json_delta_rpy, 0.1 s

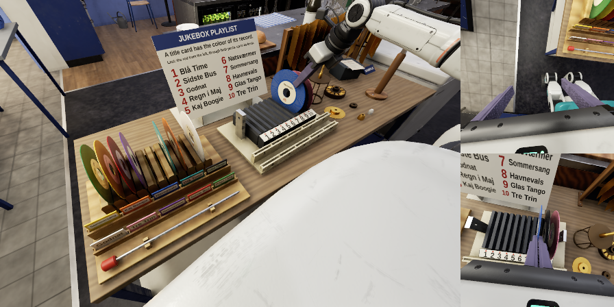R 454 -653 964, 47 -4 -88, -10 -99 0, 1. L 270 280 1062, 0 0 -100, 12 -99 0, 128. Base. Head -41 49. Camera 129 -51 1303, 50 -43 -75, -65 -76 0

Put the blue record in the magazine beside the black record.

{"right": {"position": {"x": 0.1, "y": 0.0, "z": -5.1}, "grip": 0.00}}
